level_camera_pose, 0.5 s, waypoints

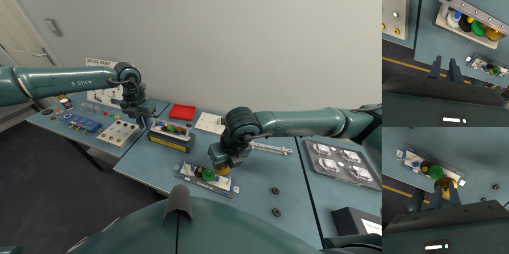R 108 400 222, -2 100 8, 96 -1 29, 18. L -187 361 373, 0 100 0, 97 0 -23, 21. Base. Camera 543, 0 70 72, 100 0 0
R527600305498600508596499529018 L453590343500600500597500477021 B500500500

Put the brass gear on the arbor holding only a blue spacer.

R527611305497600507595500531000
